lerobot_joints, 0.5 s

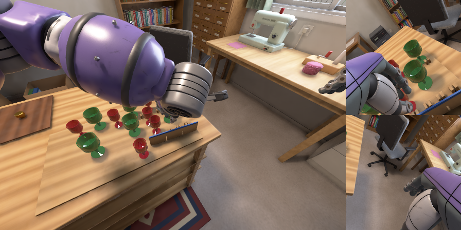R joints 90 112 -33 137 -81 71 -145, 345 -341 290, 0 0 -100, 100 0 0, 96, tips 15 -12 123, 21 106 124, 4 106 125, -13 107 122. L joints 134 16 -106 122 64 -97 128, 452 7 143, 5 2 -100, -92 -38 -6, 12, tips 15 -33 125, 24 -60 126, 6 -61 126, -10 -40 66. Torso joints 399. Base. Head 0 48. Camera 176 0 457, 67 0 -74, 0 -100 0
{"right_j1.pos": 89.9, "right_j2.pos": 112.0, "right_j3.pos": -32.6, "right_j4.pos": 136.9, "right_j5.pos": -80.6, "right_j6.pos": 71.0, "right_j7.pos": -145.3, "right_grip.pos": 100, "right_thumb_x.pos": 15.0, "right_thumb_y.pos": -12.0, "right_thumb_z.pos": 123.1, "right_index_x.pos": 21.1, "right_index_y.pos": 105.6, "right_index_z.pos": 124.2, "right_middle_x.pos": 4.0, "right_middle_y.pos": 106.3, "right_middle_z.pos": 125.3, "right_ring_x.pos": -12.5, "right_ring_y.pos": 106.7, "right_ring_z.pos": 121.6, "left_j1.pos": 134.0, "left_j2.pos": 16.3, "left_j3.pos": -105.9, "left_j4.pos": 121.9, "left_j5.pos": 64.3, "left_j6.pos": -97.2, "left_j7.pos": 127.8, "left_grip.pos": 13, "left_thumb_x.pos": 14.7, "left_thumb_y.pos": -33.4, "left_thumb_z.pos": 124.8, "left_index_x.pos": 23.8, "left_index_y.pos": -60.5, "left_index_z.pos": 125.6, "left_middle_x.pos": 6.1, "left_middle_y.pos": -60.6, "left_middle_z.pos": 126.0, "left_ring_x.pos": -9.8, "left_ring_y.pos": -40.2, "left_ring_z.pos": 65.9, "t1.pos": 398.6, "forward.pos": 0.0, "left.pos": 0.0, "turn_left.pos": 0.0, "pan.pos": 0.0, "tilt.pos": 47.9}

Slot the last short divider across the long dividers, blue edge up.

{"right_j1.pos": 89.9, "right_j2.pos": 112.0, "right_j3.pos": -32.6, "right_j4.pos": 136.9, "right_j5.pos": -80.6, "right_j6.pos": 71.0, "right_j7.pos": -145.2, "right_grip.pos": 100, "right_thumb_x.pos": 14.9, "right_thumb_y.pos": -12.0, "right_thumb_z.pos": 123.1, "right_index_x.pos": 21.1, "right_index_y.pos": 105.6, "right_index_z.pos": 124.2, "right_middle_x.pos": 3.9, "right_middle_y.pos": 106.3, "right_middle_z.pos": 125.3, "right_ring_x.pos": -12.6, "right_ring_y.pos": 106.7, "right_ring_z.pos": 121.6, "left_j1.pos": 131.3, "left_j2.pos": 14.9, "left_j3.pos": -107.9, "left_j4.pos": 121.1, "left_j5.pos": 61.1, "left_j6.pos": -96.4, "left_j7.pos": 129.1, "left_grip.pos": 12, "left_thumb_x.pos": 14.7, "left_thumb_y.pos": -33.3, "left_thumb_z.pos": 124.8, "left_index_x.pos": 23.7, "left_index_y.pos": -60.6, "left_index_z.pos": 125.6, "left_middle_x.pos": 6.1, "left_middle_y.pos": -60.6, "left_middle_z.pos": 126.0, "left_ring_x.pos": -9.8, "left_ring_y.pos": -40.3, "left_ring_z.pos": 65.9, "t1.pos": 398.6, "forward.pos": 0.0, "left.pos": 0.1, "turn_left.pos": 0.0, "pan.pos": 0.0, "tilt.pos": 47.9}
